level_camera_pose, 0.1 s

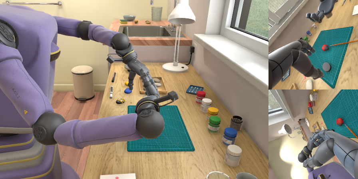R 42 259 643, -26 -58 77, 31 71 63, 64, tips 17 0 106, 26 80 107, 7 80 107. L 25 362 789, 2 100 -2, -86 3 51, 64, tips 17 0 106, 26 -80 107, 7 -80 107. Camera 471, 0 42 91, 100 -1 0
R510565411474442577531571563064t500500500i500500500m500500500 L506590447502600498414503551064t500500500i500500500m500500500

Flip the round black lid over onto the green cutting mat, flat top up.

L506588447502600498414503551064
